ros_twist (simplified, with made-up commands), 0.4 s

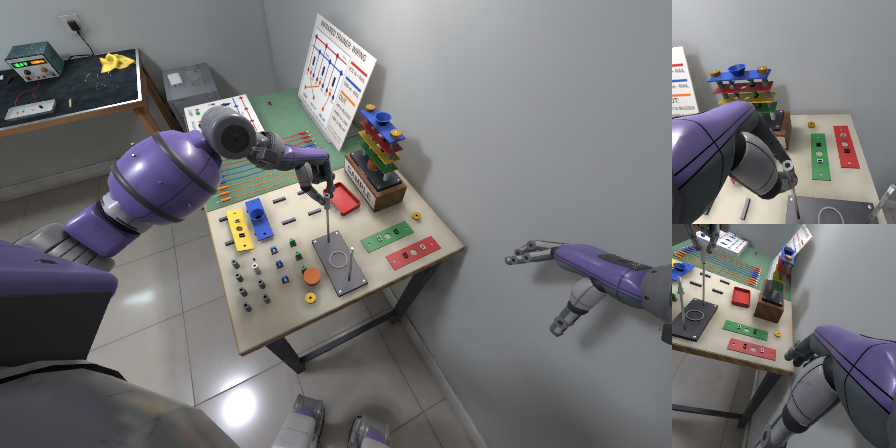R 328 -249 200, -8 16 -98, 91 42 0, 96, tips 15 -12 123, 21 106 124, 4 106 125, -13 107 122. L 438 139 195, -16 -39 -91, -91 42 -2, 2, tips 15 -34 124, 16 -57 126, 7 -45 62, -11 -43 56. Base. Camera 93 20 605, 56 16 -82, 27 -96 0

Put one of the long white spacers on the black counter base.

right_twist: {linear: {x: 0.000, y: 0.000, z: 0.000}, angular: {x: 0.00, y: 0.00, z: 0.00}}
right_gripper: {position: 0.096}
right_thumb: {thumb_x: 0.000, thumb_y: 0.000, thumb_z: 0.000}
right_index: {index_x: 0.000, index_y: 0.000, index_z: 0.000}
right_middle: {middle_x: 0.000, middle_y: 0.000, middle_z: 0.000}
right_ring: {ring_x: 0.000, ring_y: 0.000, ring_z: 0.000}
left_twist: {linear: {x: -0.001, y: 0.000, z: -0.108}, angular: {x: 0.00, y: 0.00, z: 0.00}}
left_gripper: {position: 0.000}
left_thumb: {thumb_x: 0.000, thumb_y: 0.000, thumb_z: 0.000}
left_index: {index_x: 0.000, index_y: 0.000, index_z: 0.000}
left_middle: {middle_x: 0.000, middle_y: 0.000, middle_z: 0.000}
left_ring: {ring_x: 0.000, ring_y: 0.000, ring_z: 0.000}
cmd_vel: {linear: {x: 0.000, y: 0.000}, angular: {z: 0.000}}
